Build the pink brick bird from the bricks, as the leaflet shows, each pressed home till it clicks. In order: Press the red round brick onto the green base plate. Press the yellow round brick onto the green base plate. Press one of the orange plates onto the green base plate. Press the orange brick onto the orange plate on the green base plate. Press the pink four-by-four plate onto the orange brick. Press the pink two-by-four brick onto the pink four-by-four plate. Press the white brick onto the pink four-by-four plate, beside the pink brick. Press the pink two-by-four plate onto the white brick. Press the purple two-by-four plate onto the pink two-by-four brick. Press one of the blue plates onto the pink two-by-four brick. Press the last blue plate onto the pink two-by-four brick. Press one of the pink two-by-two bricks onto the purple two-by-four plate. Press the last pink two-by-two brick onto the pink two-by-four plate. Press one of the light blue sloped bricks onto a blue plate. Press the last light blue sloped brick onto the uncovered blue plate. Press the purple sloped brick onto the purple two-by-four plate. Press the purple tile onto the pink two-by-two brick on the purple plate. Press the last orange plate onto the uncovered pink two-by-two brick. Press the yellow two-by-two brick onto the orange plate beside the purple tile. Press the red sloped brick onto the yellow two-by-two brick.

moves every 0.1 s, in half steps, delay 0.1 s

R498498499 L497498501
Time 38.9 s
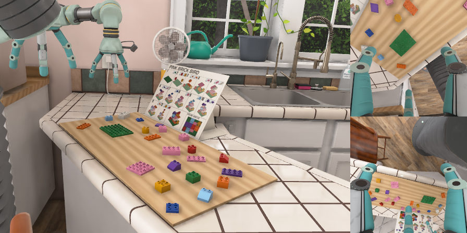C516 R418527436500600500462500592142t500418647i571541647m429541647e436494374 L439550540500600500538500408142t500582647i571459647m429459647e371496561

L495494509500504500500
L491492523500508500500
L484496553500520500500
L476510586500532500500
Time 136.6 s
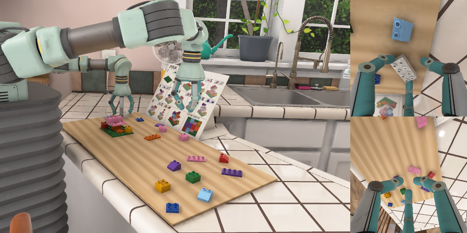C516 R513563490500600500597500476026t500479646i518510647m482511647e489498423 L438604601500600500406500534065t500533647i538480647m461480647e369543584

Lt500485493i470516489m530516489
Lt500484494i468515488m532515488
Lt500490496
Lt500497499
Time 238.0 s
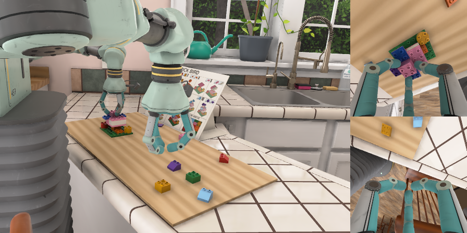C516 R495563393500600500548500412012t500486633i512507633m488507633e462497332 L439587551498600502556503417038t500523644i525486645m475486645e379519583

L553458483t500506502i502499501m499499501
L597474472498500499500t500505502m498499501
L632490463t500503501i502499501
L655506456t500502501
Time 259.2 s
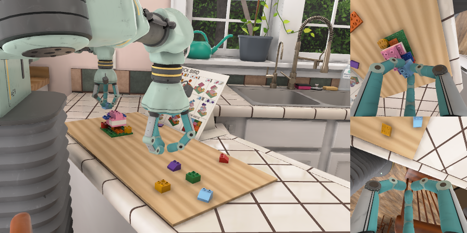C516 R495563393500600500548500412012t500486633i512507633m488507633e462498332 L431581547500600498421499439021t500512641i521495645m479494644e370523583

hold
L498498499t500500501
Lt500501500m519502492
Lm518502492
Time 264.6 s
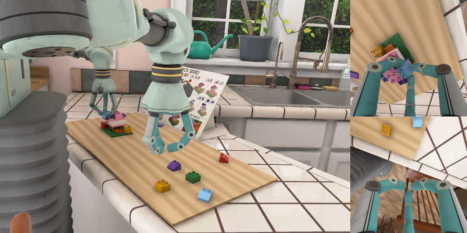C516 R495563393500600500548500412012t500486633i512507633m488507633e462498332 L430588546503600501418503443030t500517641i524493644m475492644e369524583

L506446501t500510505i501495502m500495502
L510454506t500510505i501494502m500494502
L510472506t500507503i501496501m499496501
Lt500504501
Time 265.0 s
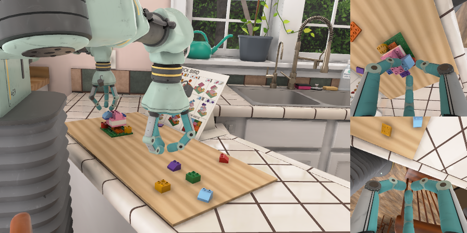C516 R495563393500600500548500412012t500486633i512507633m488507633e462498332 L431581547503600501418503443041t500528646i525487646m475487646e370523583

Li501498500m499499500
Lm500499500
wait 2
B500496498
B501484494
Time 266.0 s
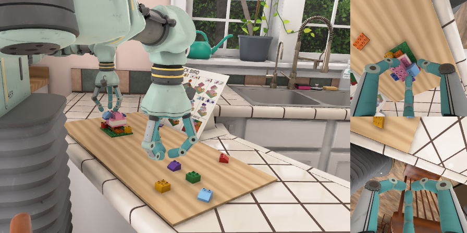C516 R497563376500600499545499411012t500486633i512507633m488507633e460498311 L439580532503600500416503446044t500530646i526485646m474485646e381523567

B502458485
B501475491
hold
hold
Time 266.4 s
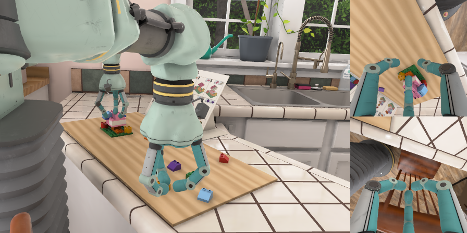C516 R498564355500600501542501409012t500486633i512507633m488507633e460497298 L446579513503600501414503450045t500530646i526485646m474485646e386523556

hold
hold
hold
hold
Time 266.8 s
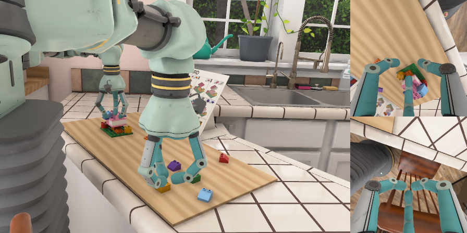C516 R498563359500600499542499409012t500486633i512507633m488507633e460498299 L445581517503600500414503449045t500530646i526485646m474485646e386523556

hold
hold
L496500502
hold
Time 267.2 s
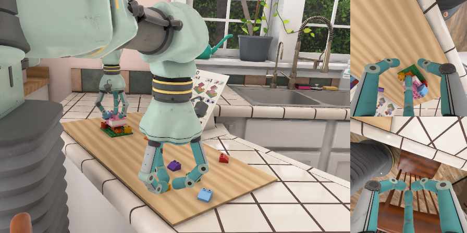C516 R498563357500600500542500409012t500486633i512507633m488507633e460498298 L446580515503600500414503449045t500530646i526485646m474485646e386523556

hold
hold
hold
L512490479500498500500t500502500i502499500m498499500
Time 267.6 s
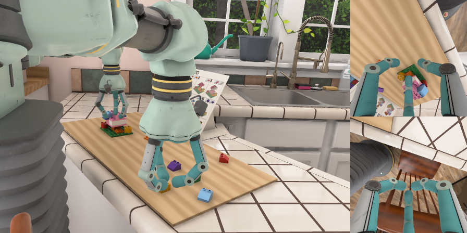C516 R498563358500600500542500409012t500486633i512507633m488507633e460498298 L445580515503600500414503449045t500530646i526485646m474485646e386523556

L531484460500494500500
L563484424500488500500
L588490394500482500500m499499500
L604500371499478502500
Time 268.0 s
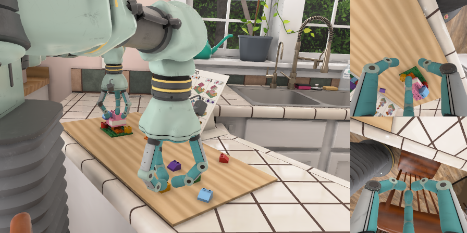C516 R498563358500600500542500409012t500486633i512507633m488507633e460498299 L451578508503600500416503446048t500532646i528484646m472484646e401523554

L610506361499478502500
L610512361499476502500
L608514360500478500500
L607518362498476499500
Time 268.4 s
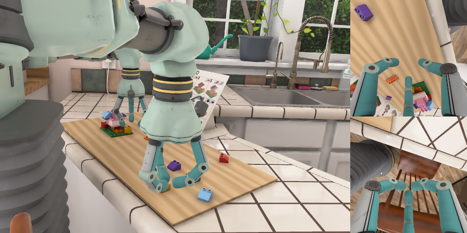C516 R498563358500600500542500409012t500486633i512507633m488507633e460498298 L469580487501600501423501436049t500532646i528484646m472484647e431525541

L609520363498478499500
L609522363498478499500
L609524363500478500500
L609526363500478500500
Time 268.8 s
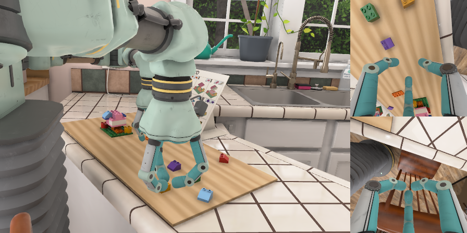C516 R498563358500600500542500409012t500486633i512507633m488507633e460497298 L487584464501600500432501426049t500532646i528484646m472484647e452528521

L610528365498478499500
L610530365498478499500e578526341
L608532369498478499500e567526332
L603536373498478499500e554526327
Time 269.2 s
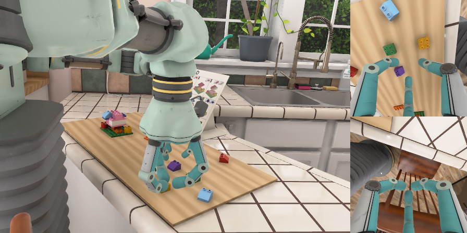C516 R498563357500600500542500409012t500486633i512507633m488507633e460498298 L506588442500600500442500418049t500532646i528484646m472484647e466531496

L593538386499480497500e538522334
L572536413499486497500e519524364
L548532445499490497500e511518401
L524522475e504518444
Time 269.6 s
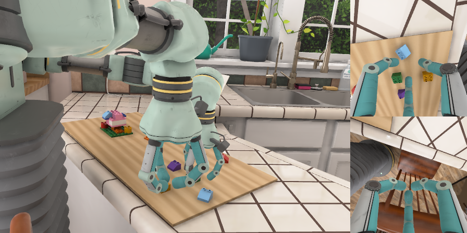C516 R498563357500600500542500409012t500486633i512507633m488507633e460497298 L520595424499600500451500413049t500532646i528484646m472484647e471534472

hold
L502502501
hold
hold
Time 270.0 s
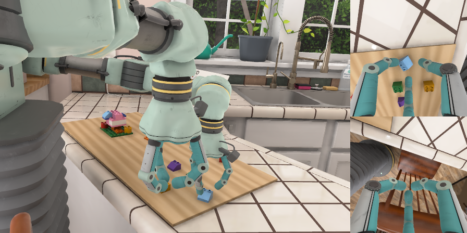C516 R498563357500600500542500409012t500486633i512507633m488507633e460497298 L523597422500600500453500412049t500532646i528484646m472484647e471535470

hold
hold
hold
L495496504
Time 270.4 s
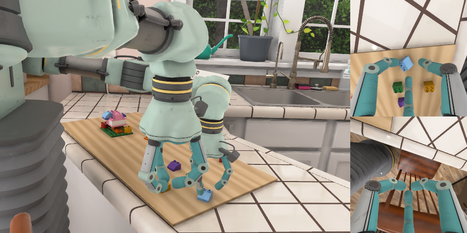C516 R498563357500600500542500409012t500486633i512507633m488507633e460497298 L523597421500600500452500412049t500532646i528484646m472484647e471536470

L494496506
hold
hold
hold
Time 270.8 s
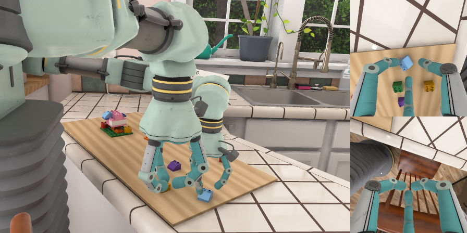C516 R498563357500600500542500409012t500486633i512507633m488507633e460497298 L522597422500600500452500412049t500532646i528484646m472484647e471536471

hold
L496506502500502500500
L496514502
L495526501
L495532501
L496530502
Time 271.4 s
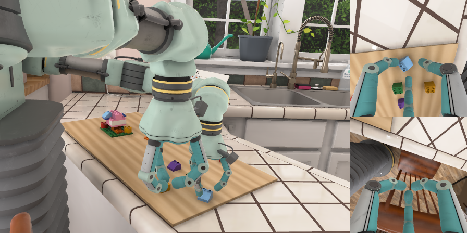C516 R498563357500600500542500409012t500486633i512507633m488507633e460497298 L522600422500600500452500413049t500532646i528484646m472484647e471538470

L496522502
L497512501
hold
hold
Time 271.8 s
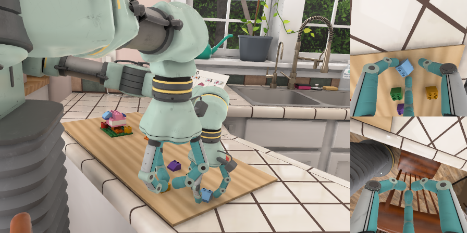C516 R498563357500600500542500409012t500486633i512507633m488507633e460497298 L522604422500600500452500412049t500532646i528484646m472484647e470540470

hold
Lt500497500i497502500m503502500
Lt500489500i490506500m510506500
Lt500489500
Lt500496499i494503498m506503498
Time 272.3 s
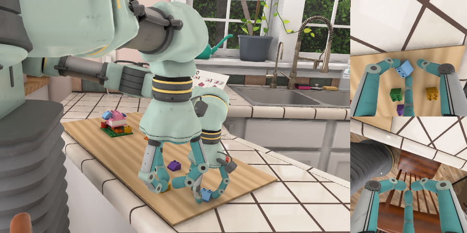C516 R498563357500600500542500409012t500486633i512507633m488507633e460497298 L522604422500600500452500412034t500524646i522488647m478488647e470540470

Lt500493497i488506494m512507494
Lt500489494i481510489m519510489
Lt500488494i480510489m520510489
hold
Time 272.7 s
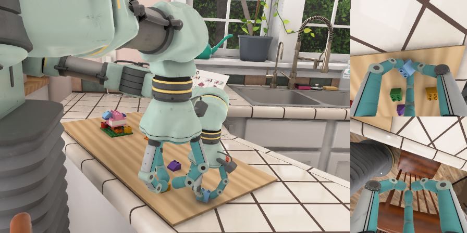C516 R498563357500600500542500409012t500486633i512507633m488507633e460497298 L522604422500600500452500412022t500513641i521494644m479495644e470540470

Lt500498499
Lm520504491
hold
Li480504491
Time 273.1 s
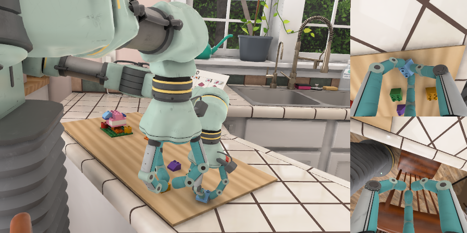C516 R498563357500600500542500409012t500486633i512507633m488507633e460497298 L522604422500600500452500412021t500512640i521495644m479495644e470540470

hold
Li480503491m520503491
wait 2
L491482515500494500500
L480468532500484500500i479503491m521503491
L463452564500466500500
L447448592500450500500t500500501
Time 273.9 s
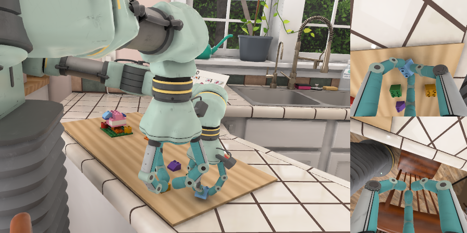C516 R498563357500600500542500409012t500486633i512507633m488507633e460497298 L520601426500600500458500409021t500512640i521495644m479495644e470538476

L433450614499436502500
L428454622499432502500i479502491e459502637
L427458624499430502500
L427462624499430502500m521502491
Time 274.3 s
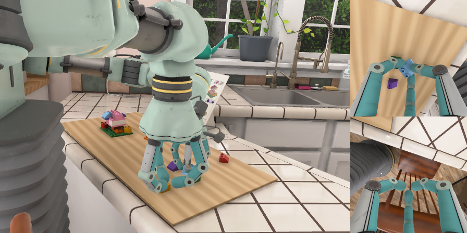C516 R498563358500600500542500409012t500486633i512507633m488507633e460497298 L510593444500600500493500400021t500512641i521494644m479495644e464537499

L427466624499428502500
L426470626500428504500t500501500
L426472626500428504500
L428472627500430504500e420504601
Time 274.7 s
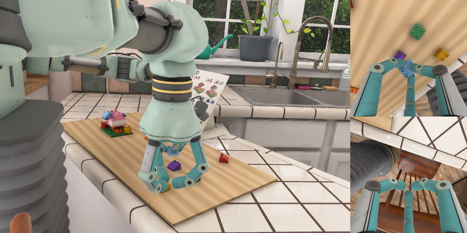C516 R498563357500600500542500409012t500486633i512507633m488507633e460497298 L498588464499600499533499405021t500512641i521494644m479495644e453537518

L426472626501430503500
L426474626501430503500t500499500
L426474626501428503500m522502491
L426478626501428503500i479502491
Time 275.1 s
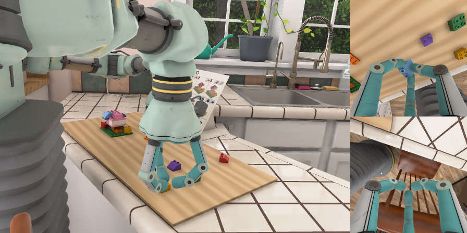C516 R498563358500600500542500409012t500486633i512507633m488507633e460498298 L487584485499600498567500425021t500512641i521494644m479495644e438537534

L426478626501428503500
L427480624501428503500
L427480624501428503500
L427482624501430503500
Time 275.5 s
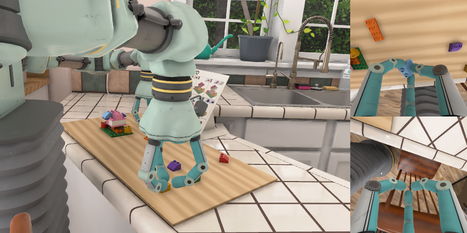C516 R498563358500600500542500409012t500486633i512507633m488507633e460498298 L475581505498600498591500458021t500512641i521494644m479495644e420536546

L427482624501430503500t500501500
L427484624501430503500m522502490
L426486626502428504500i479502491
L426488626501428505500
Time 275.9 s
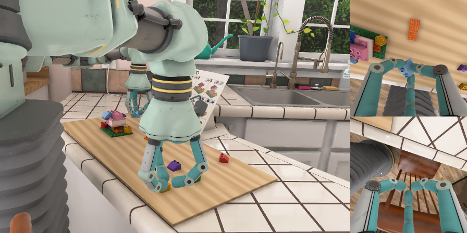C516 R498563358500600500542500409012t500486633i512507633m488507633e460498298 L464579525498600497600502497022t500513641i521494644m479494644e400532554

L426492626501428505500t500499500
L428494622501428503500
L431502617502432504500
L437508607503438502500
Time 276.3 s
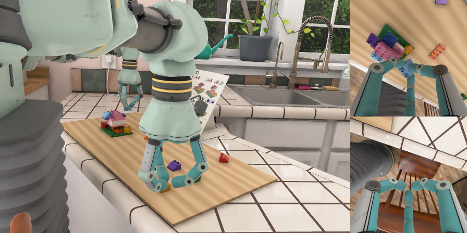C516 R498563358500600500542500409012t500486633i512507633m488507633e460498298 L452578546497600496593504536021t500512641i521494644m479494644e384526556

L450516582503454502500
L465520554502468501500i478502491m523502490
L482516526
hold
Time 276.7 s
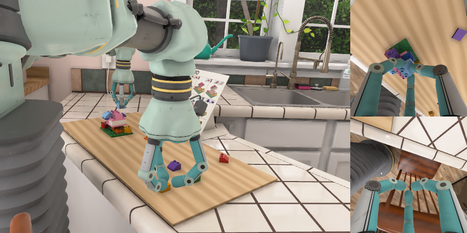C516 R498563358500600500542500409012t500486633i512507633m488507633e460498298 L446581557497600496583505556021t500512641i521494644m479494644e377523556

hold
Lt500501500m522502490
hold
Lt500499499i481505491m519505491
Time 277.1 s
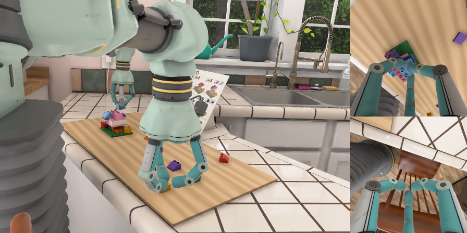C516 R498563358500600500542500409012t500486633i512507633m488507633e460498298 L445582558496600496582505556022t500513641i521494645m479494644e377523556

hold
Lt500498499
L499496495
hold
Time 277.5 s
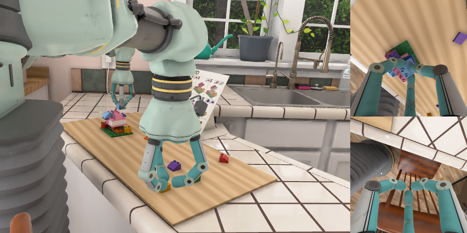C516 R498563358500600500542500409012t500486633i512507633m488507633e460498298 L445582558496600497582505556021t500512640i521495644m479495644e377523556

hold
Lm520504491
L498496496
Li480504491
hold
Lm520503491
hold
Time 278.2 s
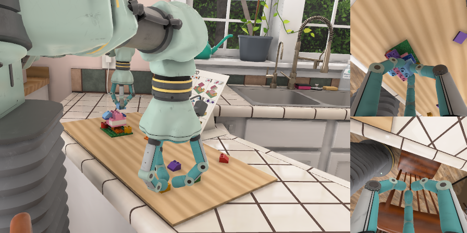C516 R498563358500600500542500409012t500486633i512507633m488507633e460498298 L445582557497600496582505556021t500512640i521495644m479495644e377523556

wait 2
L500508496503502499500
L501518494504502498500
L501528494
L500528496i480503491
L497520498
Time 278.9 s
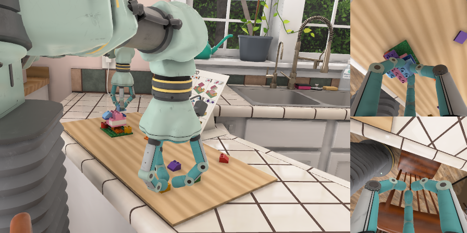C516 R498563358500600500542500409012t500486633i512507633m488507633e460498298 L446585556497600498583503556021t500512640i521495644m479495644e377524556

L497512498
L497506498
L498502496
hold
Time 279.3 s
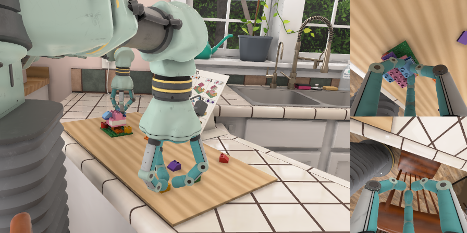C516 R498563358500600500542500409012t500486633i512507633m488507633e460498298 L446588556497600498583503556021t500511640i521495644m479495644e377524556

L498498496
hold
Li479503491
hold
hold
Lm521502491
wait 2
L498504496t500500501
L498508496
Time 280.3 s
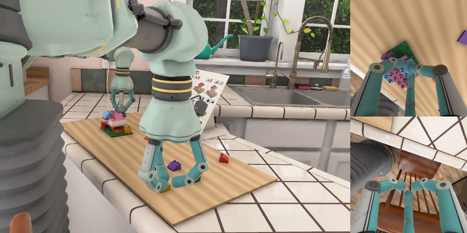C516 R498563358500600500542500409012t500486633i512507633m488507633e460498298 L446588556497600498583503556021t500511640i521495644m479495644e377524556

L495514497i479502491
L494516494
hold
hold
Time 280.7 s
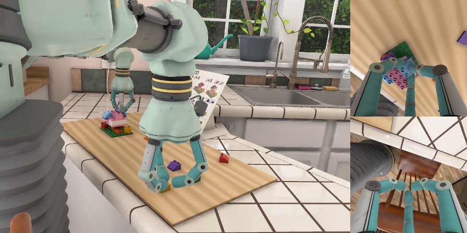C516 R498563358500600500542500409012t500486633i512507633m488507633e460498298 L446589556498600499583502556021t500512641i521495644m479495644e376524556

hold
L494512494
hold
L492512493
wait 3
Rt500492506i507504506m493504506
Rt500473515i525514516m475515516
